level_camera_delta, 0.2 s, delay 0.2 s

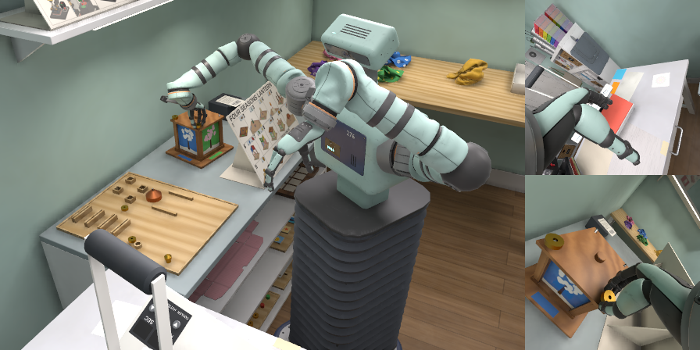R -246 865 1655, 0 100 -1, 55 1 83, 17, tips 13 24 105, 20 53 105, 5 55 106. L 54 524 788, 0 100 0, 83 0 55, 81, tips 13 10 103, 18 -89 104, 3 -90 105. Base. Camera 1036, 0 55 83, 100 0 0

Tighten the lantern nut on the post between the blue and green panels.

R500500499501609500485t502515496i499493498m500491497 L500500500500500500500 B500500500
